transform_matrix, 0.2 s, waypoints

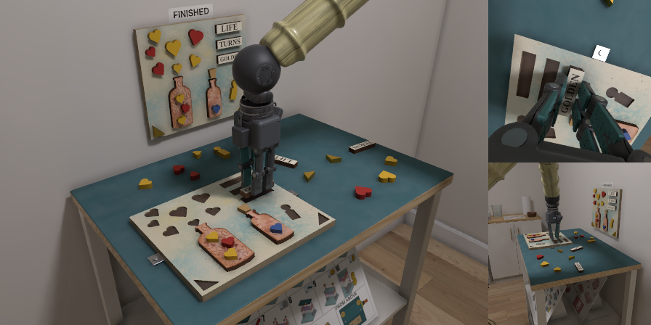R 648 62 49, 0 0 -100, -99 12 0, 19. Base. Camera 157 582 477, 63 -62 -47, -71 -70 -2
matrix: -0.120 -0.993 0.000 0.648 -0.993 0.120 -0.003 0.062 0.003 -0.001 -1.000 0.049; gripper: 0.019
base: 0.000 0.000 0.000

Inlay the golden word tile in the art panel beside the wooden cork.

matrix: -0.122 -0.993 0.001 0.648 -0.993 0.122 -0.003 0.062 0.003 -0.001 -1.000 0.049; gripper: 0.013
